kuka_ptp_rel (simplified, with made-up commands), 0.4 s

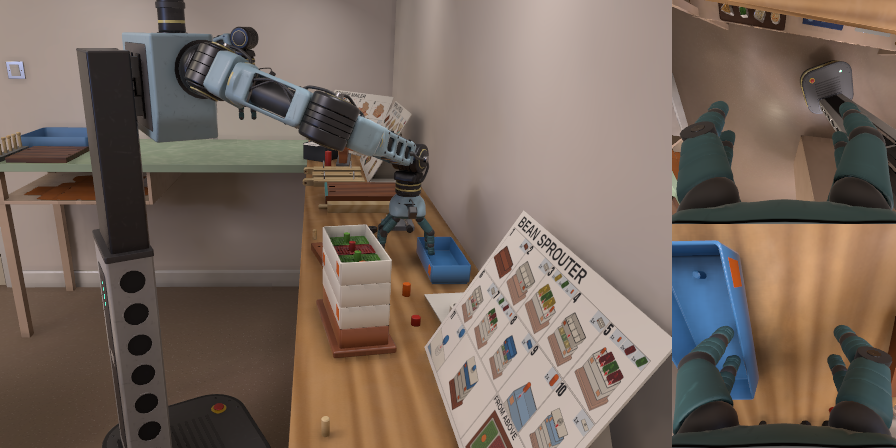R joints 60 60 -83 85 77 -70 -126, 479 -360 56, 0 0 -100, -89 46 0, 104, tips 19 -60 131, 19 60 131, -19 60 131, -19 -60 131. L joints 34 80 -19 133 94 -107 118, 343 309 302, 0 0 -100, -34 -94 0, 112, tips 19 66 131, 19 -66 131, -19 -66 131, -19 66 131. Torso joints 826. Base. Camera -284 -1367 543, 47 82 -32, 87 -49 1

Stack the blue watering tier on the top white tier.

R: PTP_REL {A1 5.32, A2 -9.85, A3 -0.45, A4 -21.79, A5 4.65, A6 -2.11, A7 -12.87}
R: GRIP(104.1)
L: PTP_REL {A1 0.23, A2 -0.34, A3 -0.10, A4 -0.20, A5 -0.12, A6 -0.32, A7 -0.02}
